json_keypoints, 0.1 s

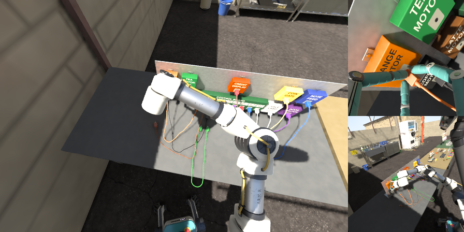R 881 -72 210, 76 -27 -60, -56 21 -80, 12, tips 0 -3 196, 15 7 200, -15 7 200. Base. Camera 410 -15 743, 45 -8 -89, -18 -98 0
{"arm": {"points": [790.3, -40.6, 282.0, 889.8, -75.8, 222.8, 872.0, -69.2, 197.4], "thumb": [0.0, -3.3, 195.9], "index": [15.0, 7.4, 199.6], "middle": [-15.3, 6.9, 199.7]}, "base": [0.0, 0.0, 0.000]}

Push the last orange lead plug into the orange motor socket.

{"arm": {"points": [778.8, -35.4, 273.3, 885.7, -73.9, 227.8, 860.7, -64.5, 187.1], "thumb": [0.0, -17.4, 198.4], "index": [21.1, 11.9, 199.7], "middle": [-20.7, 10.9, 199.7]}, "base": [-0.1, 0.0, 0.000]}
